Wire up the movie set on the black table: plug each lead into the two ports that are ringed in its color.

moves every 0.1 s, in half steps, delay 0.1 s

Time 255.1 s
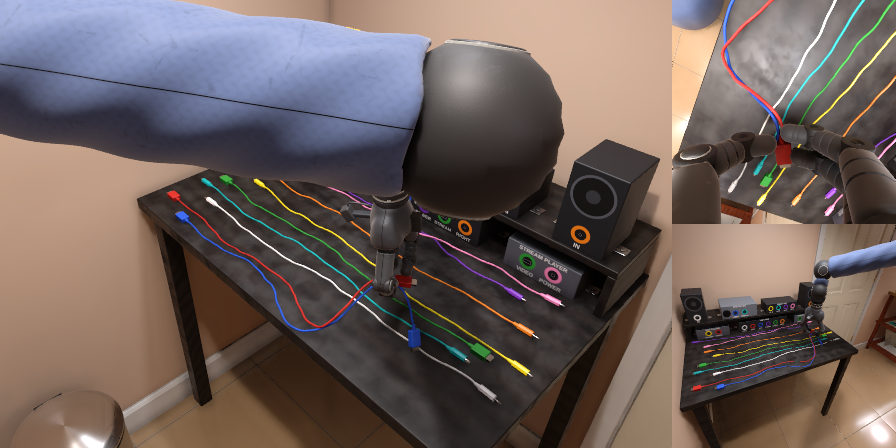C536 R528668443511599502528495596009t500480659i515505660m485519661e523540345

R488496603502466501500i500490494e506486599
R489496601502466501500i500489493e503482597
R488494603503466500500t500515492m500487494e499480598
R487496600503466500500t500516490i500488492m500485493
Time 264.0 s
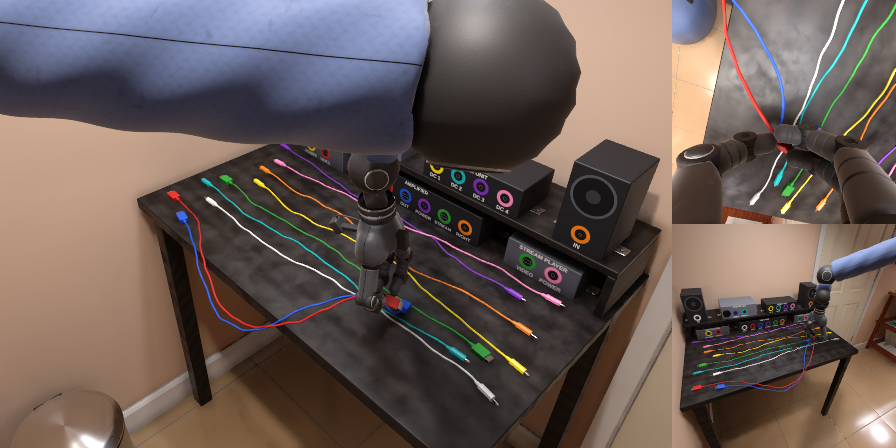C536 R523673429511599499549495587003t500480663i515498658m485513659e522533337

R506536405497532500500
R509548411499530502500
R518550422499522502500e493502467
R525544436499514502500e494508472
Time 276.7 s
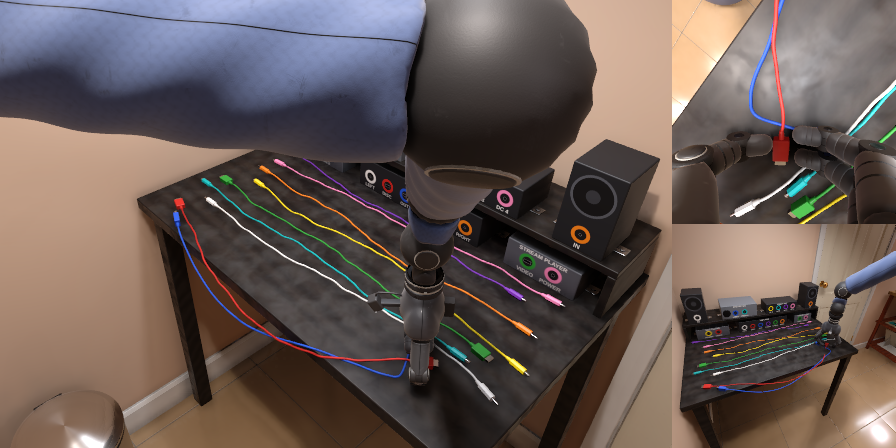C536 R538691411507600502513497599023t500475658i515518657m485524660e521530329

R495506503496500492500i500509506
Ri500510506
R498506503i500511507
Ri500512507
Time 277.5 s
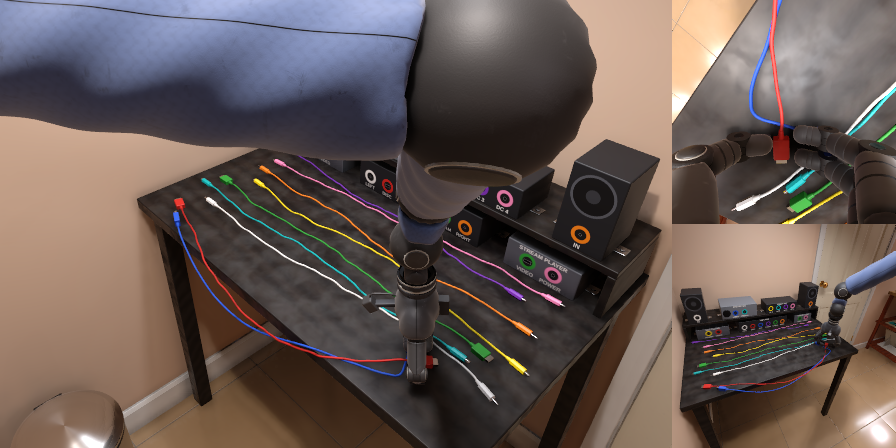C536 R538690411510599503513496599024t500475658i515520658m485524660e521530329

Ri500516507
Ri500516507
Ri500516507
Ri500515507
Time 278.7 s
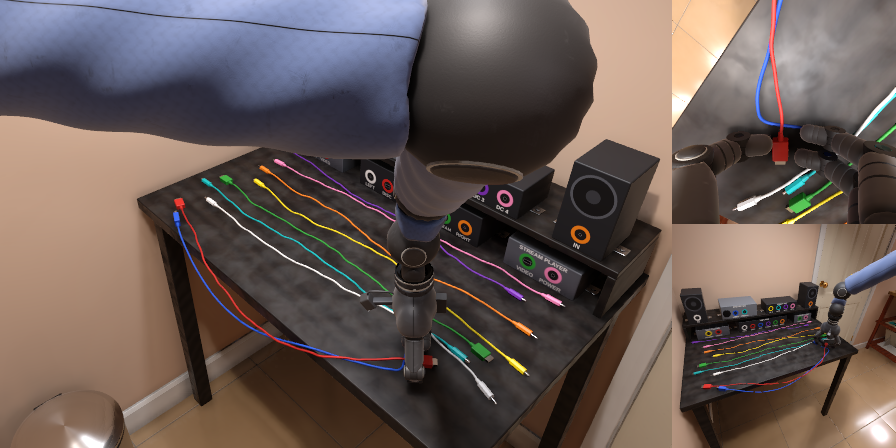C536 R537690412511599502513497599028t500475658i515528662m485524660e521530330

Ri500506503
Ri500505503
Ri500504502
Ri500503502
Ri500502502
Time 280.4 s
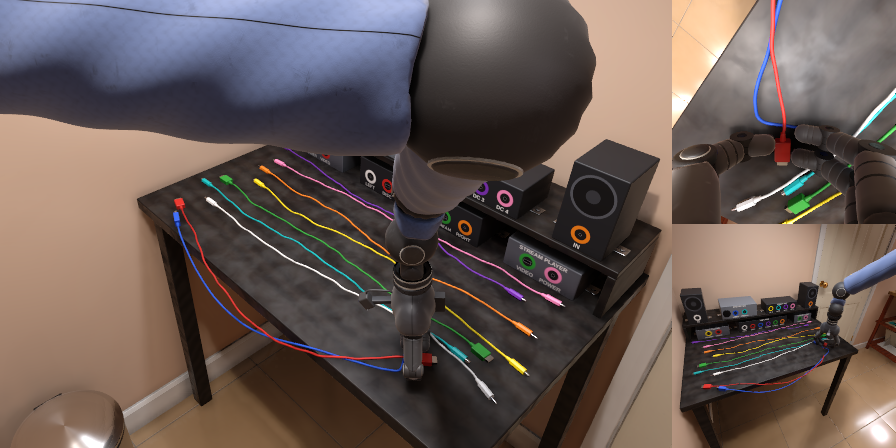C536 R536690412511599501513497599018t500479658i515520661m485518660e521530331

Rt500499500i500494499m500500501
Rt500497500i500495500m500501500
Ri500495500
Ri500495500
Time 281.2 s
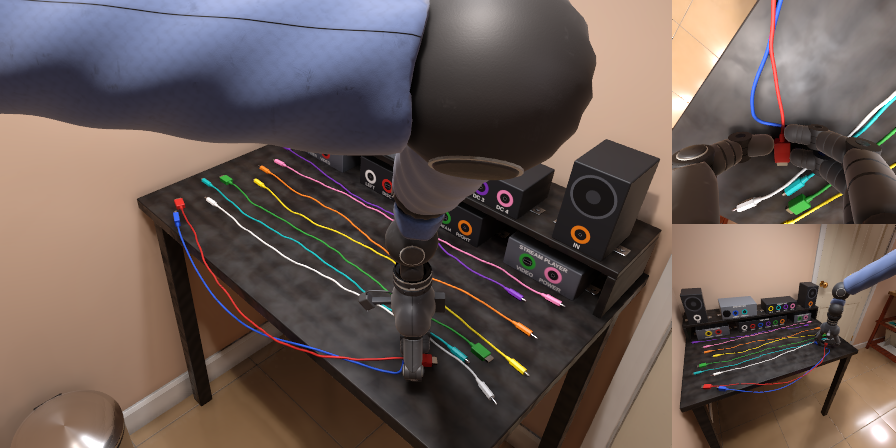C536 R536690412511599501513498599014t500477658i515508660m485518660e521530331

Rt500503500i500498500m500499500
Rt500509497i500495497m500494497
Rt500516493i500491494m500488495
R498496499t500518491i500487492m500486493
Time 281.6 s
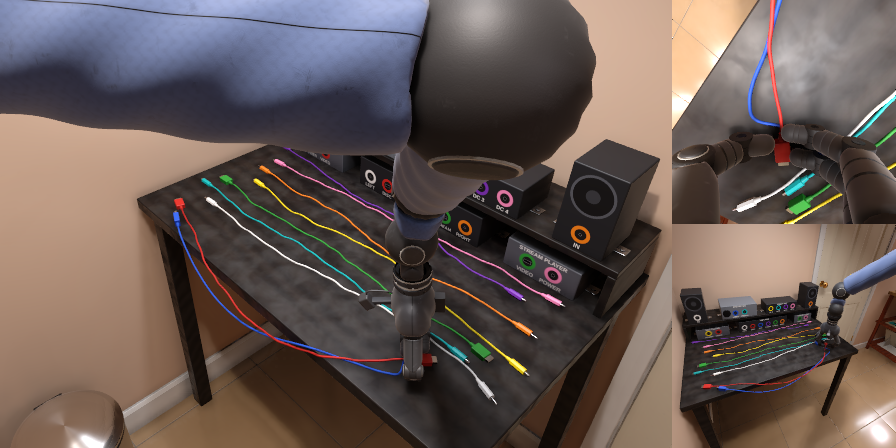C536 R536690412511599501513498599010t500479658i515506660m485517660e521530331

R498490499i500486491m500485493
R498484499t500517491e498504496
R499474502t500517490i500484490m500485493e500504490
R499468502t500517490
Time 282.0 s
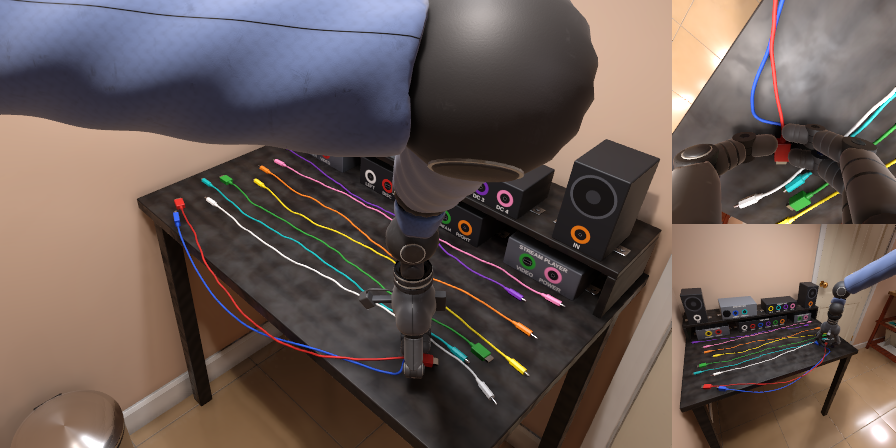C536 R537688412511599501513498599007t500481659i515507661m485516660e521530328

R497470498
R498478496t500519489m500484493
R498488499
Ri500486491
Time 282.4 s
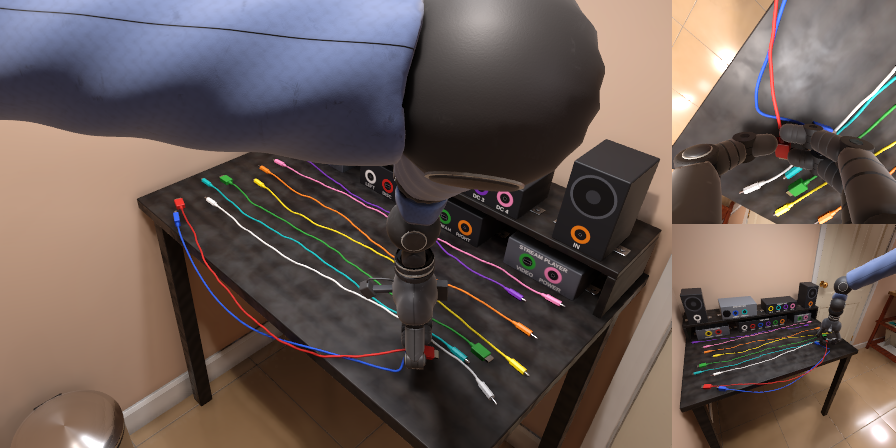C536 R536683412511599501513498599006t500481660i515504660m485515660e520528326

Rt500520487i500486491m500484492
hold
Rt500522485
R498496499
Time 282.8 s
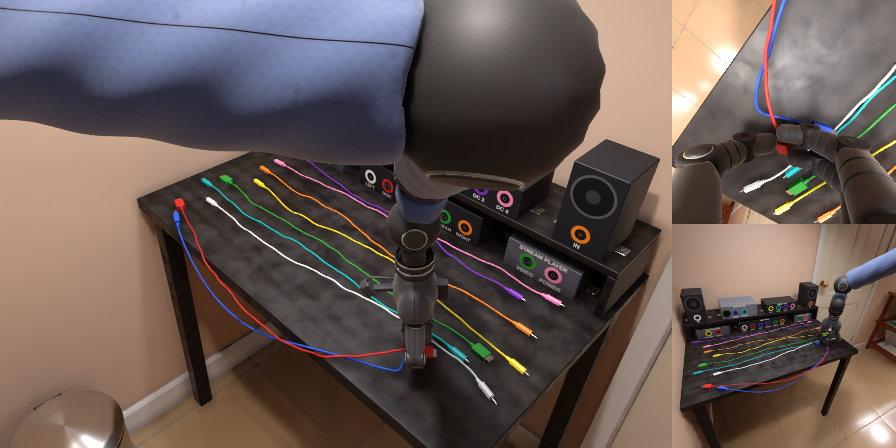C536 R536683412511599501513498599004t500480662i515500659m485514659e520528326

hold
hold
R497510500e504496521
R499520502503500500500
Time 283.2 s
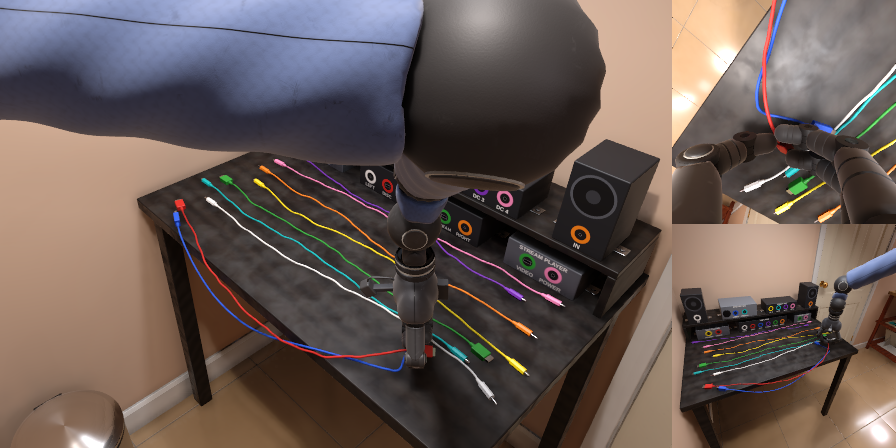C536 R537683412511599501513498599003t500480663i515499658m485513657e520528327

R499522502
R498518499
R497514500
R499512502m500490501
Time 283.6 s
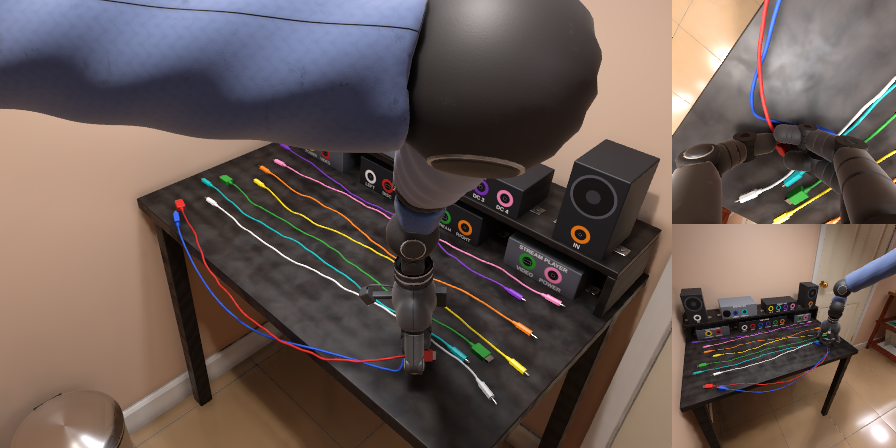C536 R537688412511599502513497599001t500480663i515498658m485509653e521528329

R497506500t500519487i500494496m500497506
Ri500495496
Rt500520486i500493495m500502508
Rt500521484i500491494m500501507
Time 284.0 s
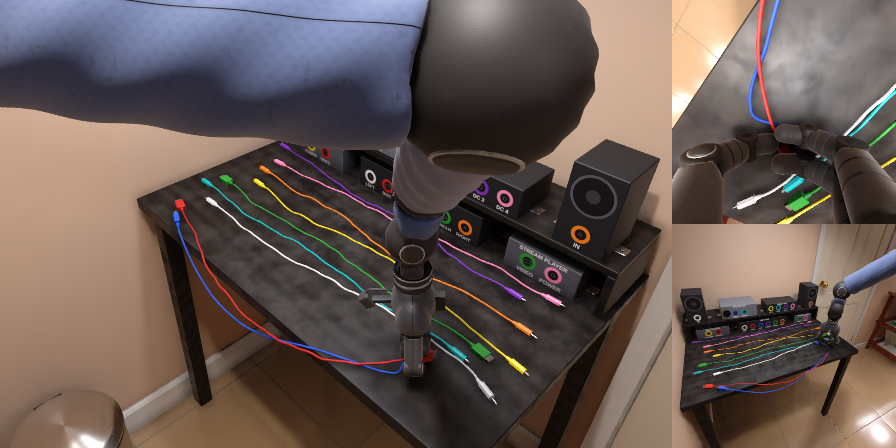C536 R536689412511599502513497599000t500483663i515499658m485498647e521529330

Rt500521484m500500507
Rt500521484
hold
R498498499500500500500
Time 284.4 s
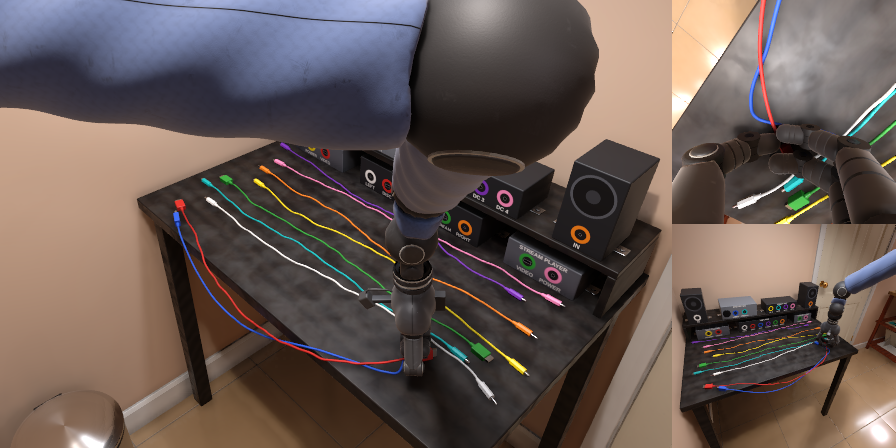C536 R536689412511599502513496599000t500485663i515501658m485494647e521528330

hold
R497498500
hold
hold
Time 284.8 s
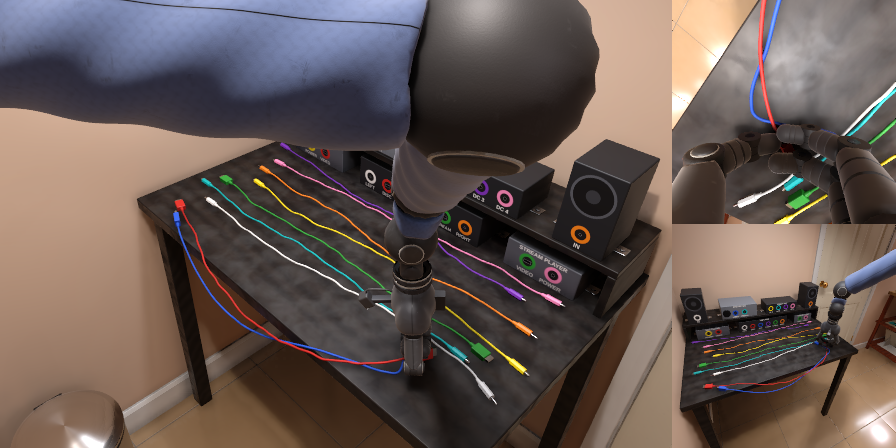C536 R537689412512599502513496599000t500485663i515501658m485494648e521528330

Rt500521484m500502506
Rt500520485i500490494m500503506
Rt500510491i500501498m500512509
Rt500497495i500515501m500520510
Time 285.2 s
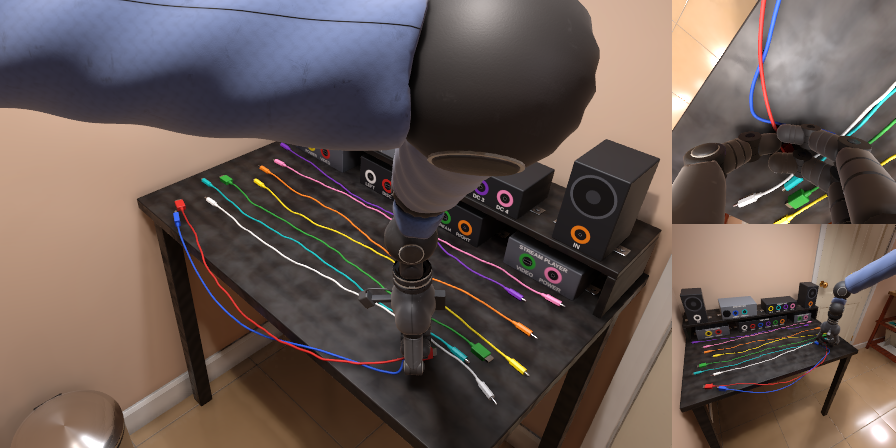C536 R537689412512599502514496599000t500486663i515502658m485495649e521528330

Rt500489496i500517501m500527511
Rt500487499i500520502m500524509
Rt500491500i500512501
R498496499t500497500m500507502
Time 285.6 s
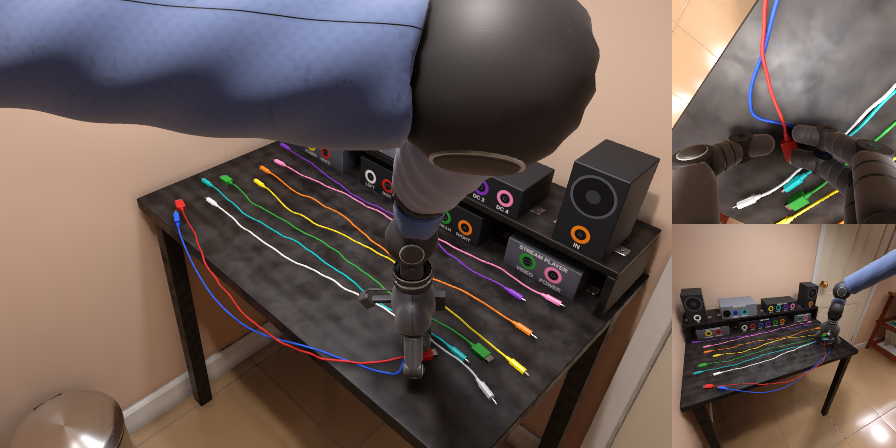C536 R537689412511599502513496599024t500475659i515523660m485521659e521528330

Ri500501500m500505501
Rm500504501
hold
hold
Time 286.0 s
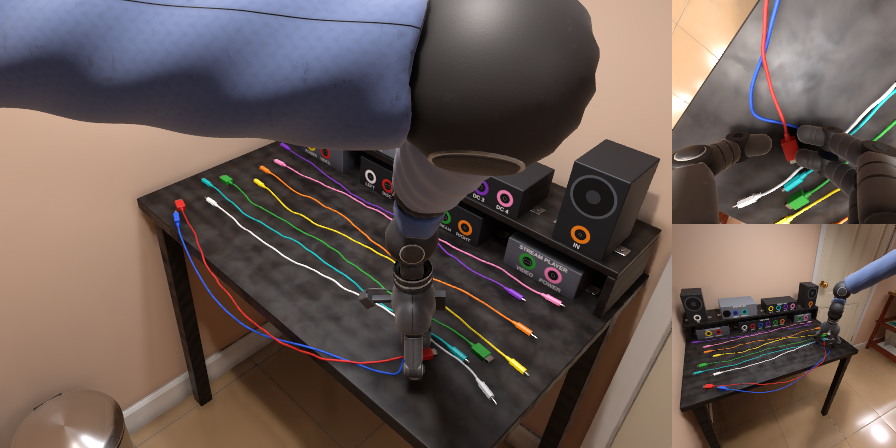C536 R537689412511599502513496599028t500474659i515524660m485525660e521528330

Rm500502501
hold
Rm500501501
hold
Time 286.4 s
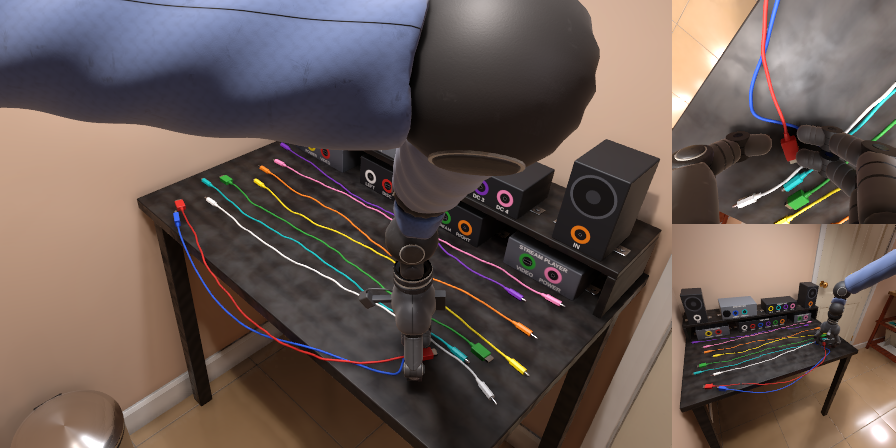C536 R537689412511599502513496599028t500474659i515524660m485525660e521528330

hold
R498484499499500502500m500500501
R498466499
R497452500m500499500
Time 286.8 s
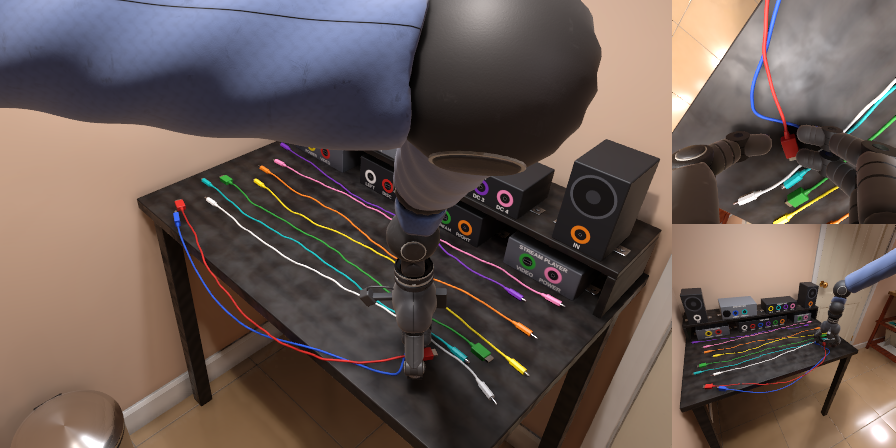C536 R537687412511599502513497599028t500474659i515524660m485526661e521528329

R497446500
R498454499499500502500m500499500e497500485
R498470499
R500484500
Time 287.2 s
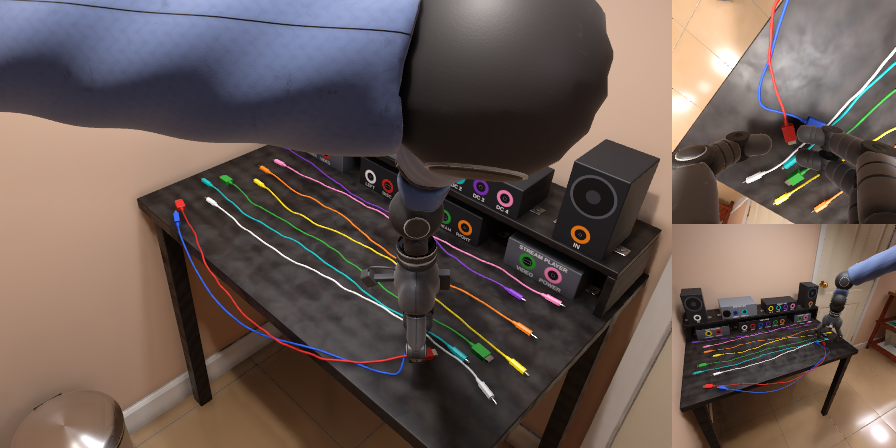C536 R536677412510599501513497599028t500474659i515524660m485525661e520526324

hold
hold
hold
hold
R502498501500494500500t500501500m500499500
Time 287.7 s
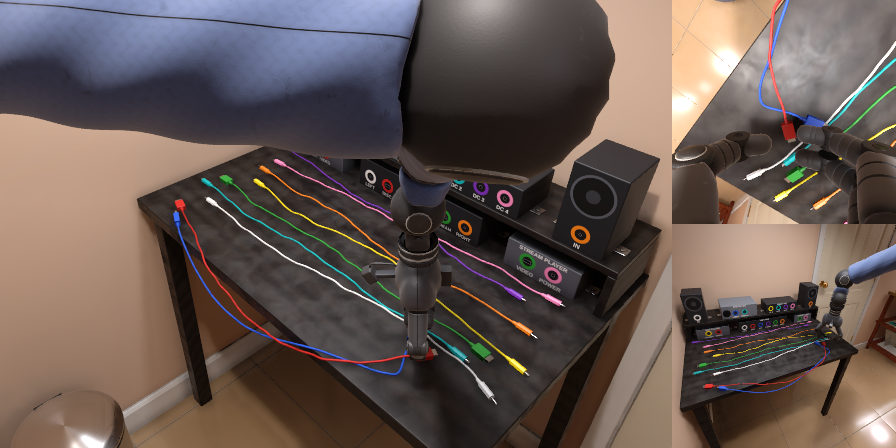C536 R537676412510600501513498599027t500474659i515524660m485525661e519526323

R505498504498486499500
R509500505498476499500
R512500507498470499500
R512498507498470499500
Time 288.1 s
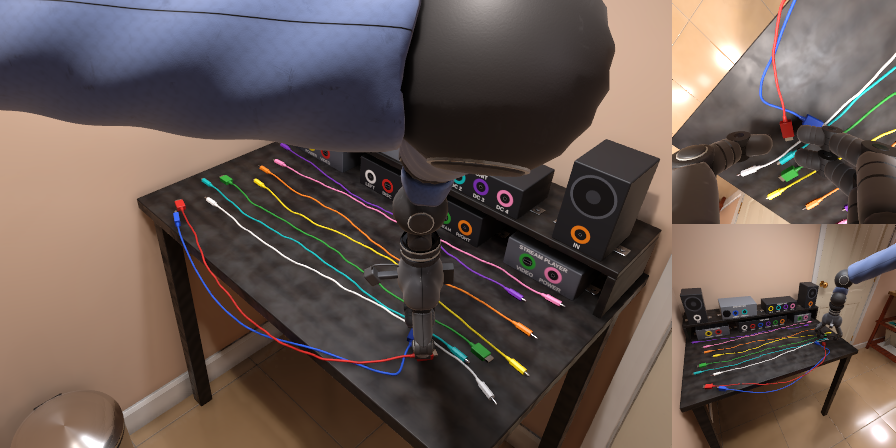C536 R539677413510599501500499600026t500475659i515524660m485524660e520524325

R511498506498472499500
R508498503498480499500
R504498501498488499500e503506510
R502498501500494500500
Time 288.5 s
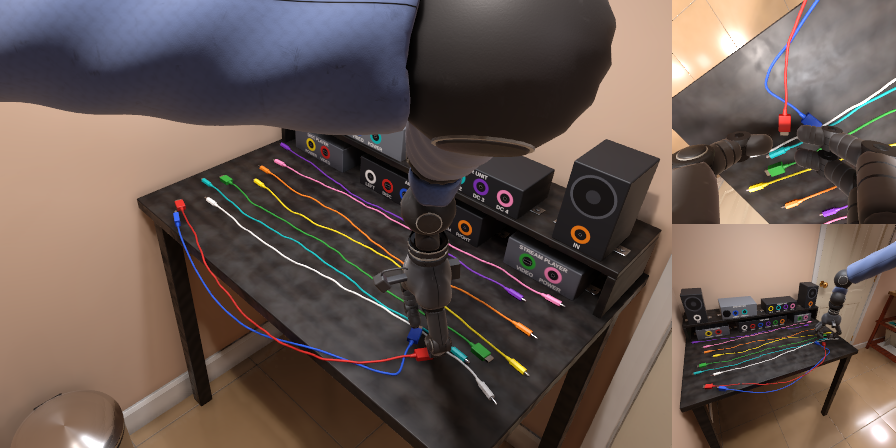C536 R541677414510599502483500598026t500475659i515524660m485524660e520523327

hold
hold
hold
hold
R487512497501500506500
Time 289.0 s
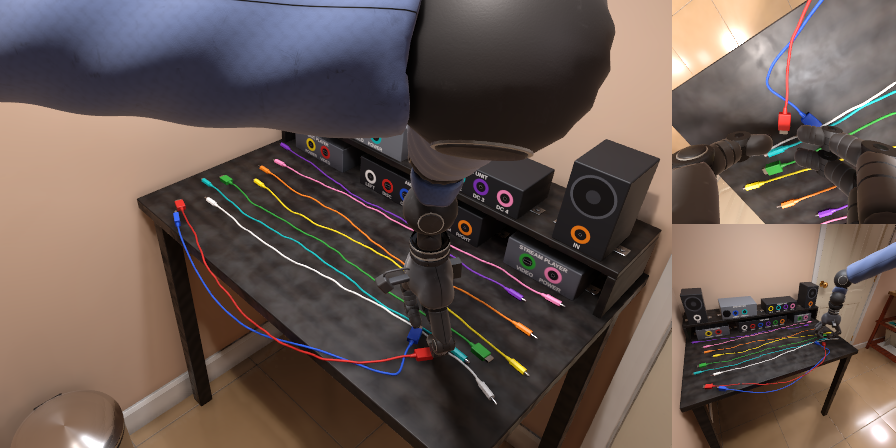C536 R541677414510599502480500598026t500475659i515524660m485524660e520524326

R477530497500500513500
R477542497500500513500
R484544498500500510500
R490536497501500506500
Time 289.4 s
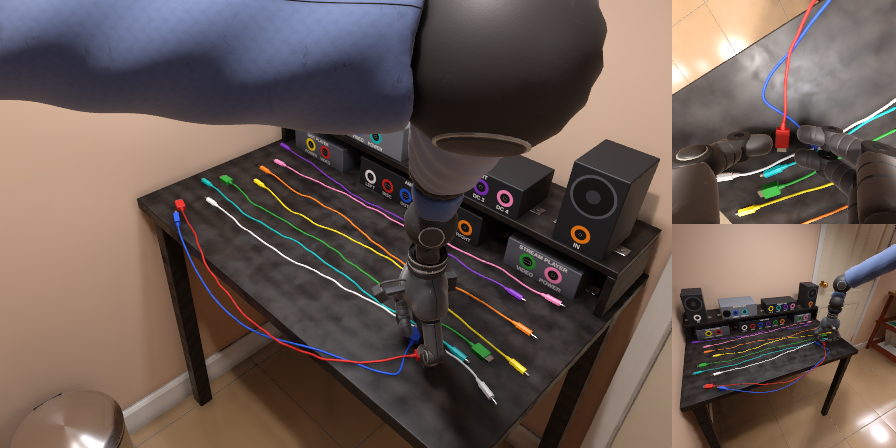C536 R537685414502600502480498598026t500475659i515524660m485524660e521525330

R496524499e505512517
R496512502502500494500
R495506503503500490500m500501501
R493504502501500488500
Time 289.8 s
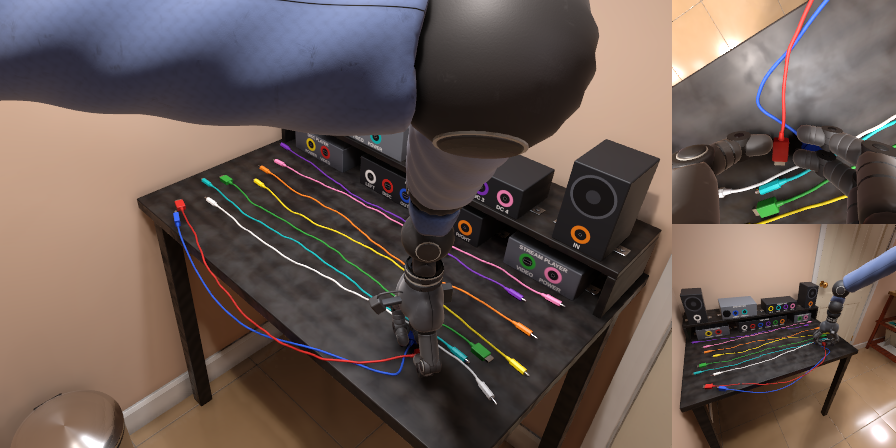C536 R537690415505600504480497598025t500475659i515524660m485521658e522527333

R494502501501500488500
R496502499501500493500m500504503
Rm500505504
Rm500506504
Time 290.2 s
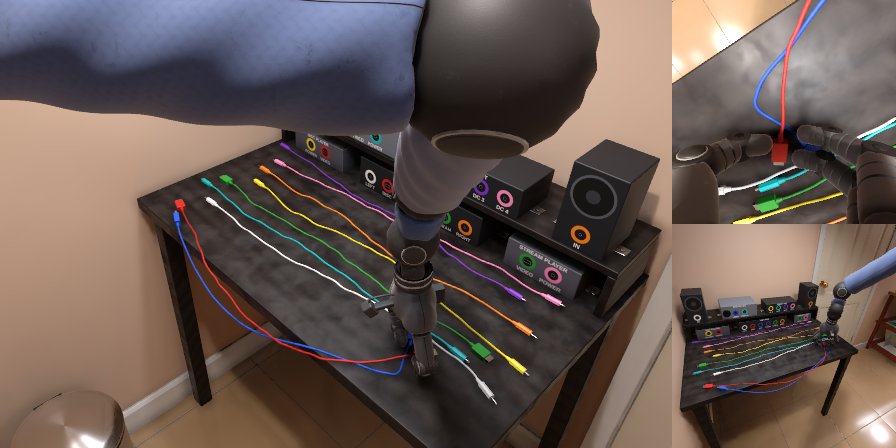C536 R536690415510599505480497598024t500475659i515524660m485521658e521527332

hold
R497502500m500507505
Rm500507505
hold
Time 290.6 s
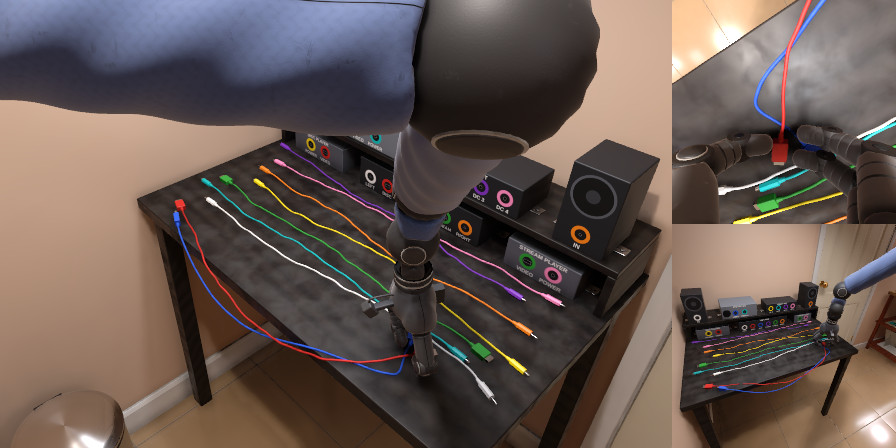C536 R536690415510599505480497598025t500475659i515524660m485521658e521527332

R497502500m500508505
hold
Rm500509506
hold
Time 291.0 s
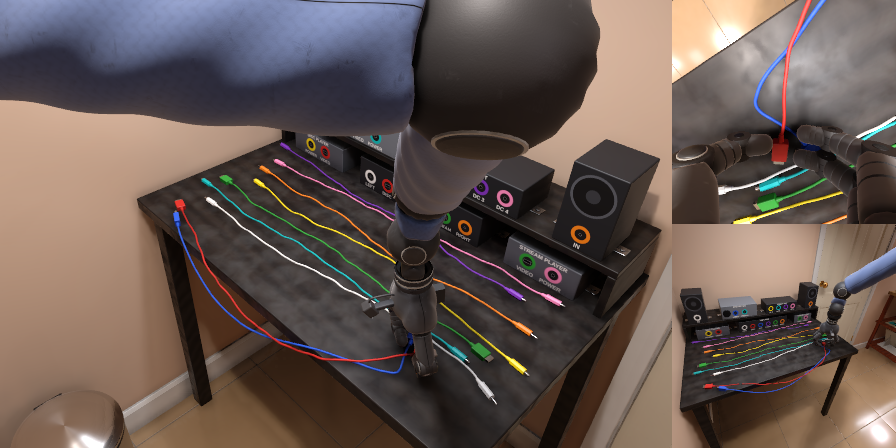C536 R536690415510599505480497598025t500475659i515524660m485522659e521527332

Rm500509506
Rm500509506
R496502502496500505500
R496502502497498508500m500510506
R496502502497498508500
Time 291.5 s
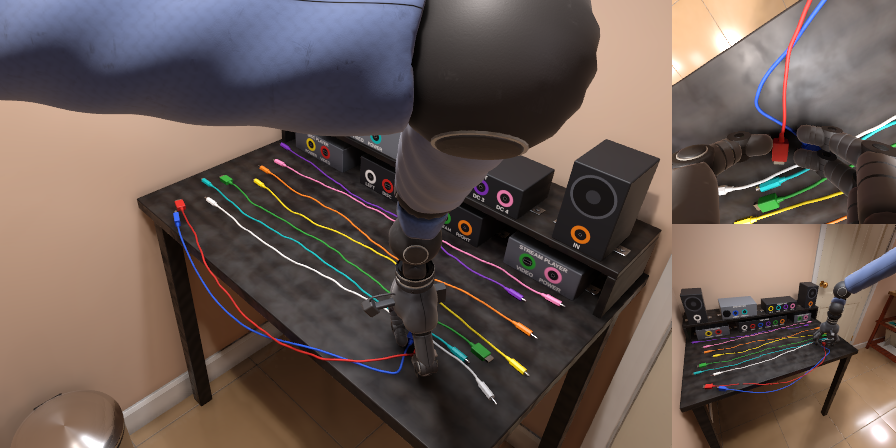C536 R536689415507600505480497598026t500475659i515524660m485523660e521527332

hold
hold
hold
Rm500506505
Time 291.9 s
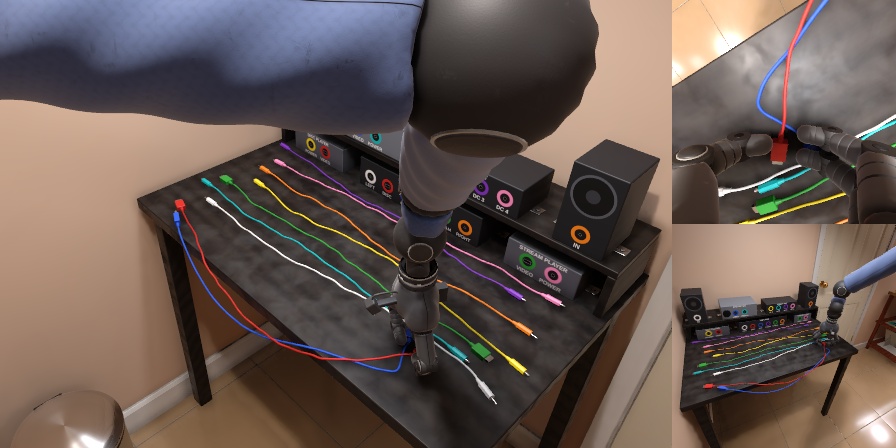C536 R536689415506600505480497598027t500475659i515524660m485526661e521527332

Rm500505504
R497502500
R496494499m500501500
R496492499m500499499
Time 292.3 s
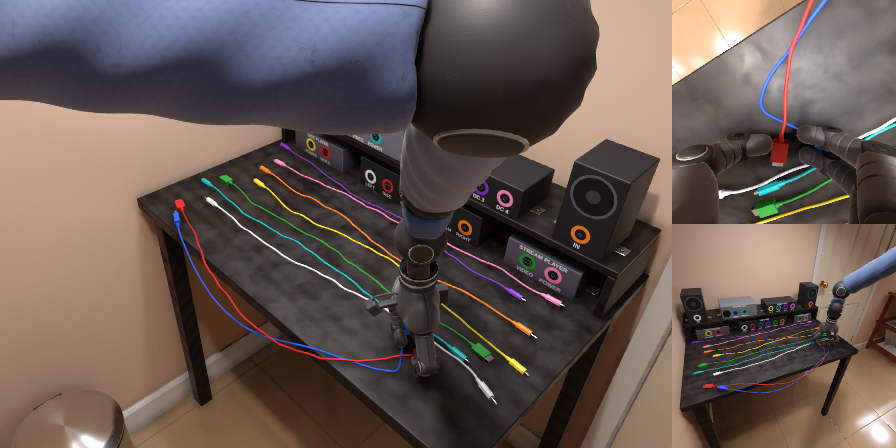C536 R536690415505600504480497598029t500475659i515524660m485530664e522527333

Rm500495497
Rm500495496
Rm500495497
Ri500498500m500496499
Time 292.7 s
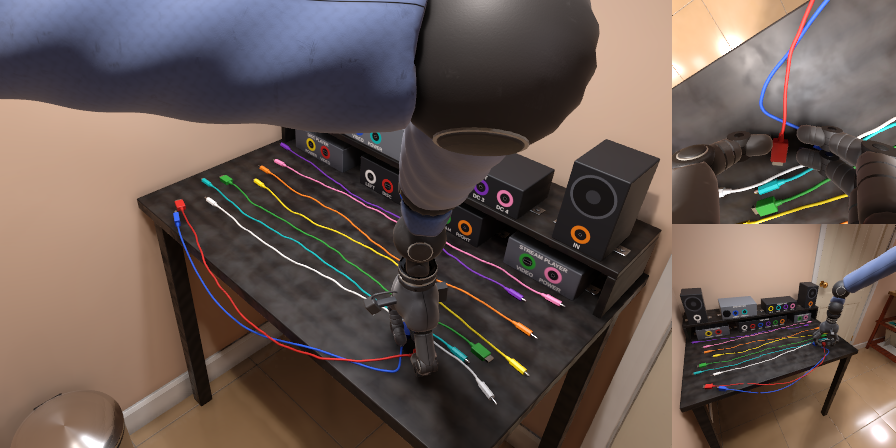C536 R536689415505600504480498598027t500475659i515524660m485525661e522527333

Rt500504500i500495500m500494500
hold
Rt500504499i500495500m500494499
Rt500503499i500495500m500494499
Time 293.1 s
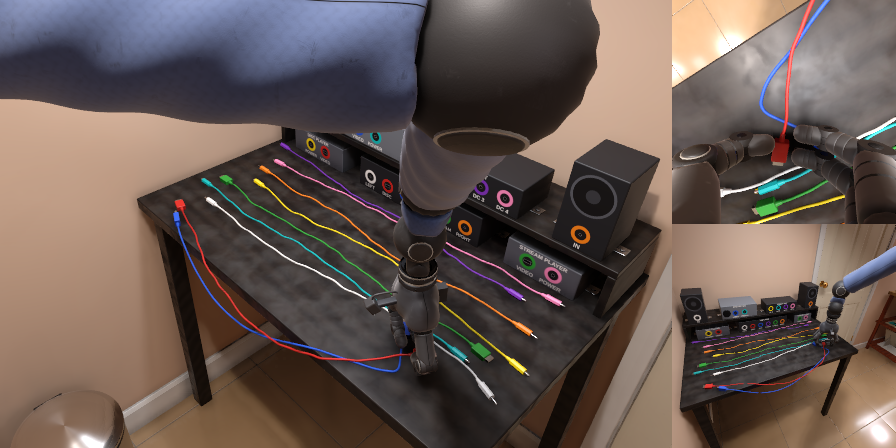C536 R536689415505600503480498598018t500479659i515519660m485519660e522527333

Rt500503500i500495500m500495500
Rt500503500i500495500m500495500
Rt500499500i500495500m500501500
Ri500495500m500500499
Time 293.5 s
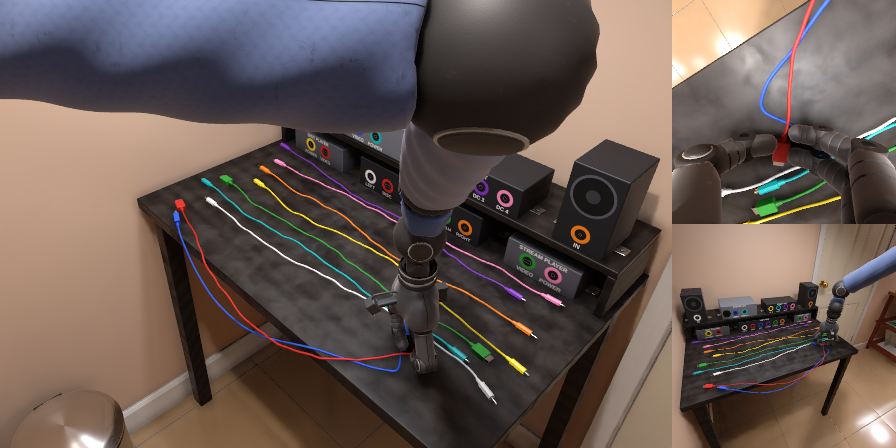C536 R536689415505600504480498598011t500480659i515513660m485515661e522527333

Ri500495500
Rt500499500i500495500
Rt500506498i500498498m500496498
Rt500502500i500499500m500499500
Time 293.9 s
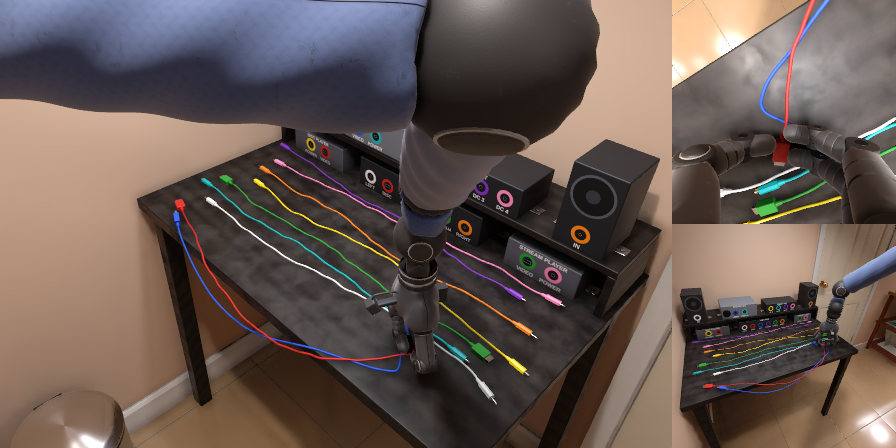C536 R536690415505600503480498598010t500479659i515508660m485515660e522527333

Ri500496500
hold
Ri500496500
Rt500508497i500497498m500495498
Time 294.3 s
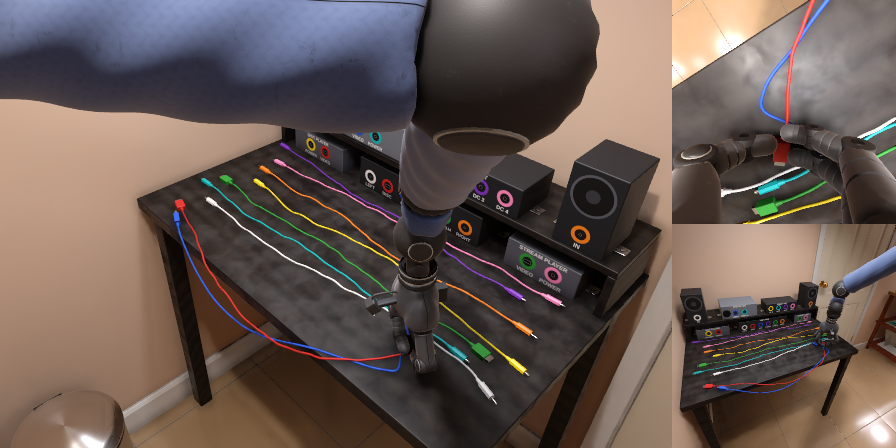C536 R536689415505600504480498598007t500481659i515504660m485516660e522527333

Rt500514493i500494495m500490495
Rt500518490i500491493m500486492
R497494500t500516490m500484491
R497488500t500516490i500494497m500481490
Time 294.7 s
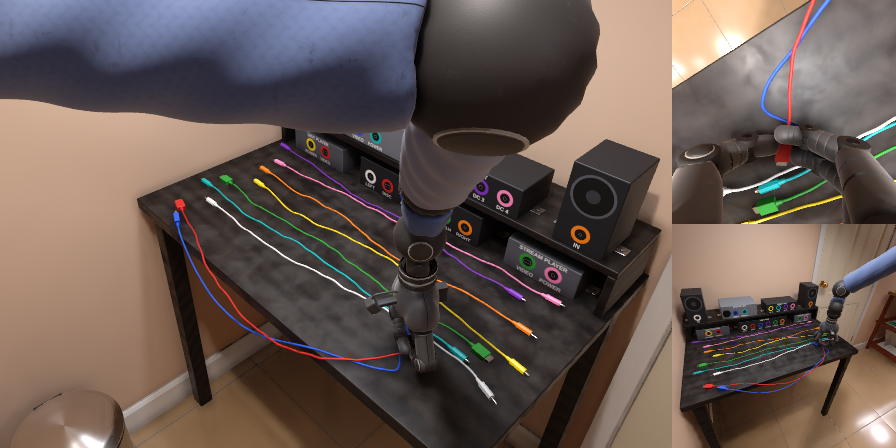C536 R536689415506600504480498598001t500485658i515498655m485519662e522526333

R498478499t500515491i500495498m500479488
R500470497t500514492m500478487e497500485
R498468499m500477487
R498472499502500501500
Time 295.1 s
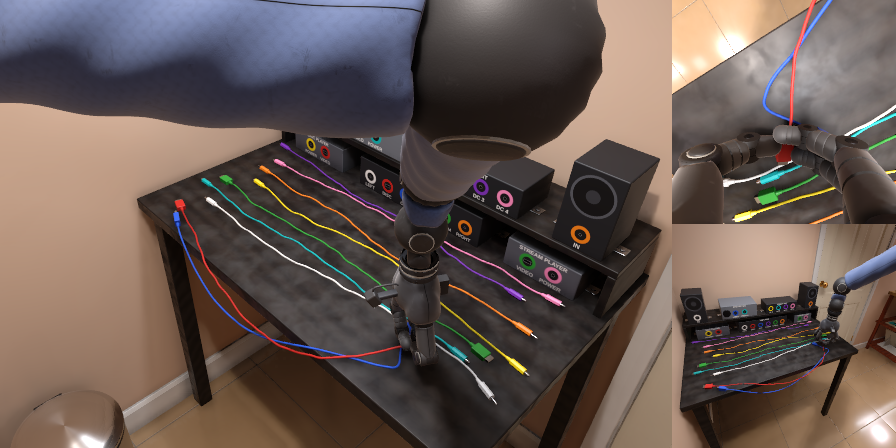C536 R536684415506600504480498598000t500486658i515497655m485519663e521526329

R500480500503500500500
Rt500514492i500495497m500476485
hold
hold
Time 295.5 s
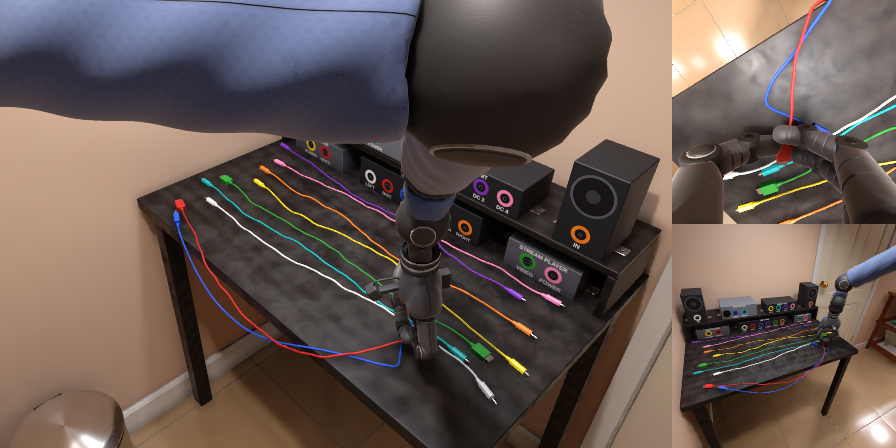C536 R536682415506600505480496598000t500486658i515497655m485519663e520525327

R497510500
R497524500497500500500
R497524500
R497520500
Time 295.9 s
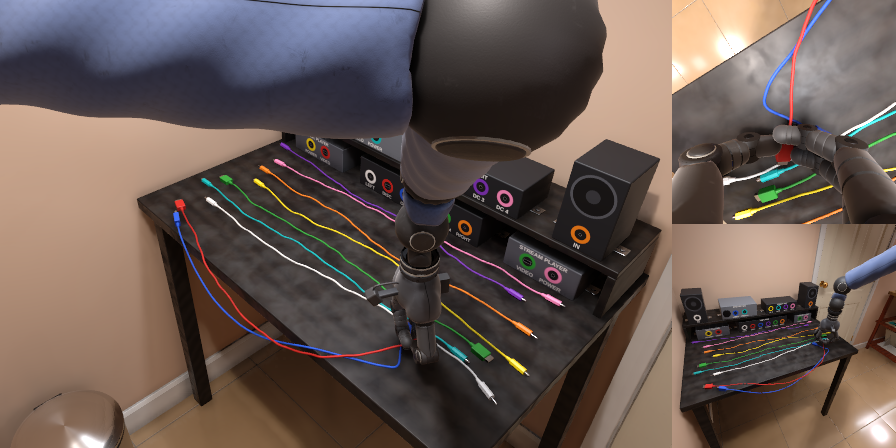C536 R536685415505600504480497598000t500486658i515497656m485519663e521526330

R496516499
R497510498t500514493
R498504499
R498500499
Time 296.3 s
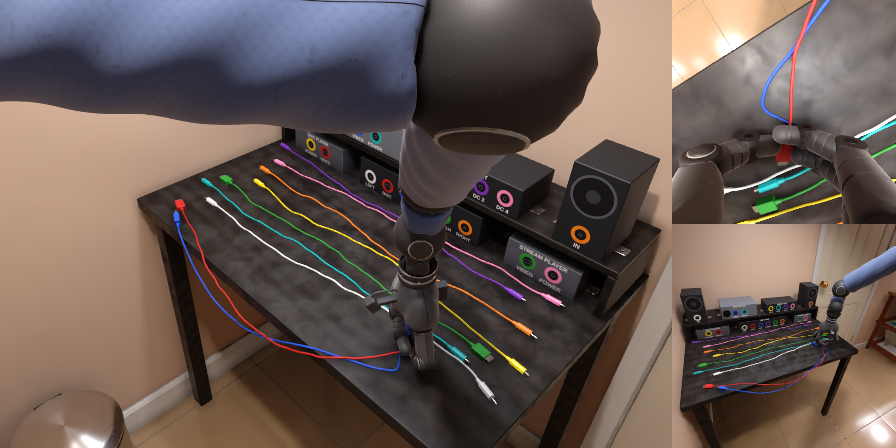C536 R536689415505600504480498598000t500485659i515497656m485519663e522526333

hold
hold
hold
R498496499
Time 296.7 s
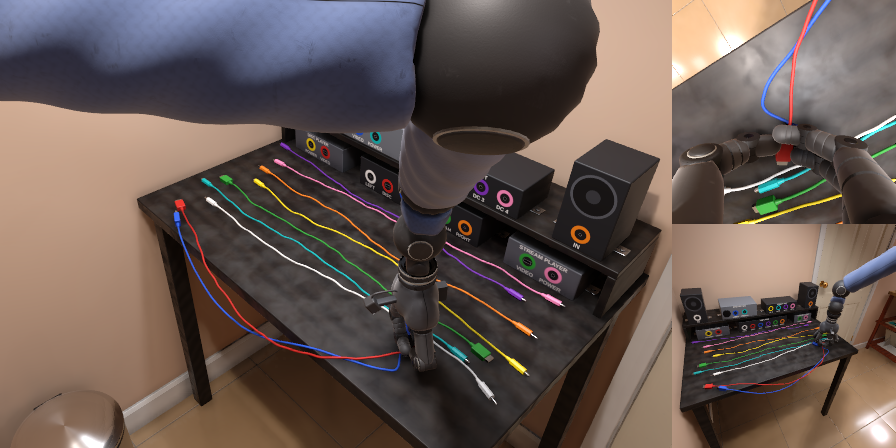C536 R536689415505600504480497598000t500485659i515497656m485519663e522526333

Ri500495496m500476485
hold
hold
R497498500t500509496i500497498m500484492
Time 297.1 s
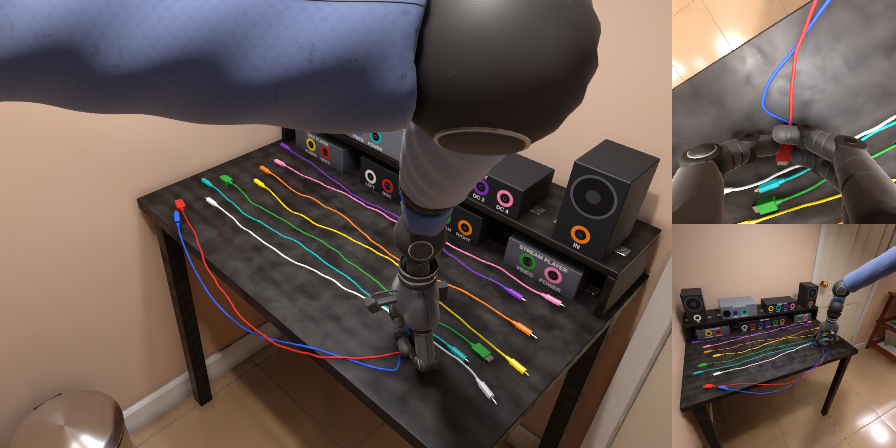C536 R536689415505600504480498598000t500485659i515497656m485519663e522526333

Rt500502500i500499500m500497499
Rt500499500i500501500m500501500
Rt500497499i500503500m500503500
Rt500496499i500504499m500505500
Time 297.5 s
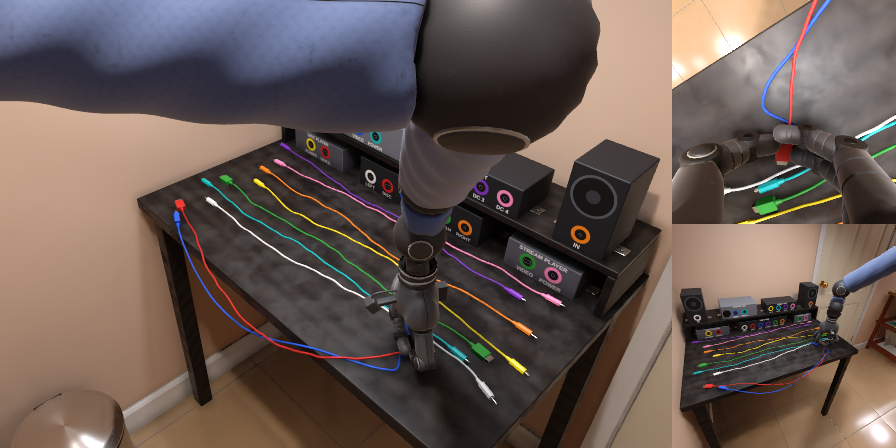C536 R536689415505600504480498598001t500484660i515498657m485519663e522526333

Rt500493500i500513501m500507499
Rt500491500i500522503m500508499
Rt500494499i500520503m500503498
Rt500497499i500514502m500499498
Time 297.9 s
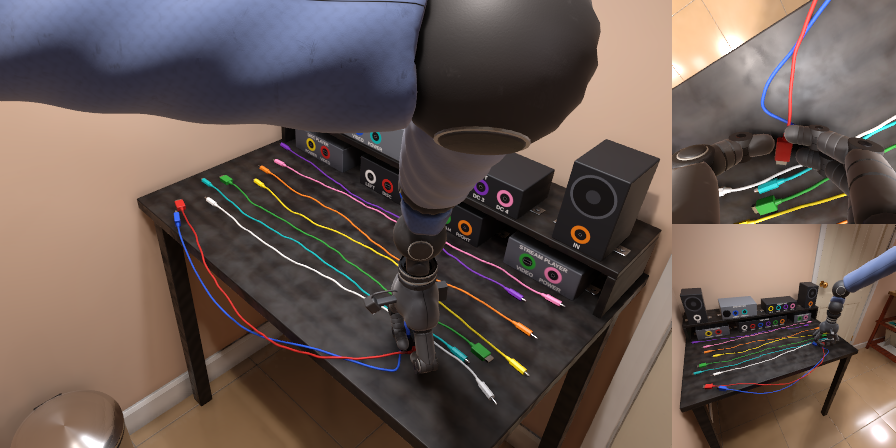C536 R536689415505600504480498598022t500476659i515514658m485527662e522526333

hold
Ri500503501
Rm500499500
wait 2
R498480499
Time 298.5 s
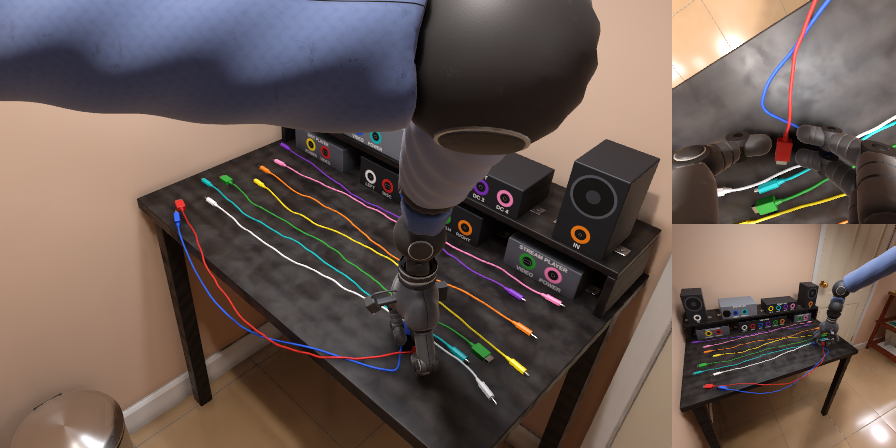C536 R536689415505600504480498598028t500474658i515524660m485525660e522526333

R498462499
R498450499
R497444500
R498454499e497498488
